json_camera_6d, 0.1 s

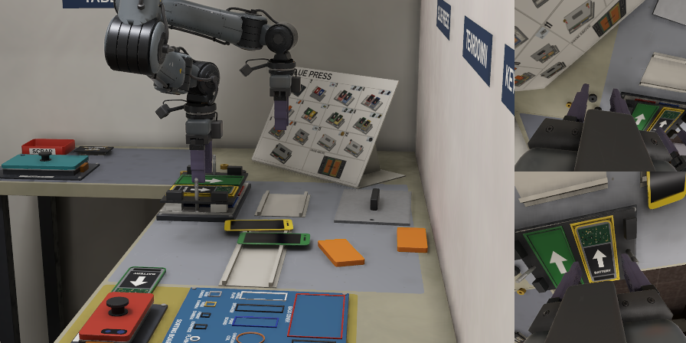R -121 1 1877, 1 97 25, -12 25 -96, 75. L 60 -119 2107, 1 97 25, -13 25 -96, 42. Base. Camera 556, -1 -97 -25
{"right": {"position": [-0.121, 0.001, 1.877], "rotation": [0.992, 0.019, -0.121, -0.122, 0.249, -0.961], "gripper": 0.075}, "left": {"position": [0.060, -0.119, 2.107], "rotation": [0.992, 0.024, -0.124, -0.126, 0.246, -0.961], "gripper": 0.042}, "base": [0.000, 0.000, 0.000]}

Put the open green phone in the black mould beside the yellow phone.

{"right": {"position": [-0.124, -0.036, 1.850], "rotation": [0.989, 0.026, -0.146, -0.148, 0.248, -0.957], "gripper": 0.075}, "left": {"position": [0.060, -0.119, 2.107], "rotation": [0.992, 0.024, -0.124, -0.126, 0.246, -0.961], "gripper": 0.042}, "base": [0.000, 0.000, 0.000]}
